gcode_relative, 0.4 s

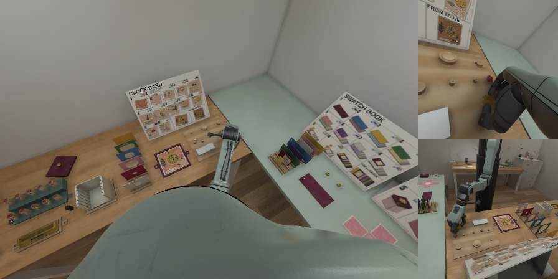R 601 -287 3, 4 3 -100, 82 -58 2, 14, tips 22 32 128, 23 78 130, 8 53 87, -13 49 77. Base. Camera 98 -21 832, 53 -16 -83, -30 -96 0

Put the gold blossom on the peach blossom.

G91 G1 X-0.3 Y-0.2 Z5.7 A0.0 B0.0 C0.0 S0.0
M100 (thumb) 0.1 1.4 0.0
M100 (middle) 0.0 0.1 -4.9
M100 (ring) 0.0 0.1 -3.7
